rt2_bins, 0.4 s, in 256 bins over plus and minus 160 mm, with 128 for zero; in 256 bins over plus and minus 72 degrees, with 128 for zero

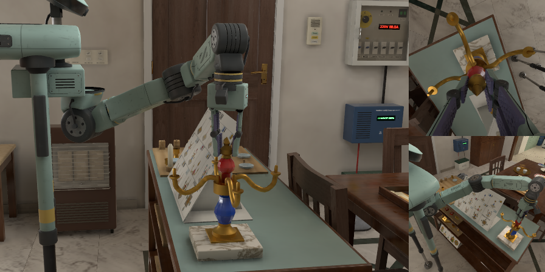R 513 -539 245, 0 -1 -100, -87 50 0, 28. Base. Camera 140 -1622 515, 28 94 -21, 96 -28 2

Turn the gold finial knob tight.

0 128 127 128 128 129 50 213 128 128 128
